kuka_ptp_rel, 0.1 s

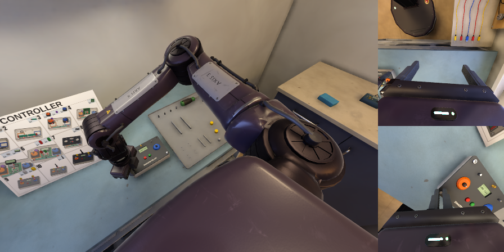R joints 94 20 -116 99 -65 -1 -50, 435 -59 49, 0 0 -100, 63 -78 0, 8. L joints 150 68 -139 136 -82 20 137, 338 280 232, 0 0 -100, 24 97 0, 110. Torso joints 762. Base. Head -46 52. Camera 109 -53 647, 43 -45 -78, -72 -70 0

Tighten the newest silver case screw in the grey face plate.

R: PTP_REL {A1 -1.62, A2 0.64, A3 1.99, A4 -0.45, A5 -1.56, A6 -1.19, A7 11.77}
R: GRIP(0.0)
L: PTP_REL {A1 0.01, A2 -0.04, A3 0.03, A4 -0.02, A5 0.00, A6 0.06, A7 0.01}
